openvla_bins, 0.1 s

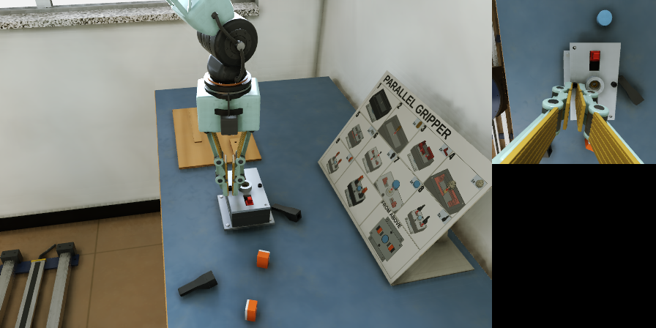R -35 45 953, -1 80 60, 100 -3 5, 7. Camera 710, 1 -80 -60

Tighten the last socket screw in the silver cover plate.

127 128 128 127 153 146 0
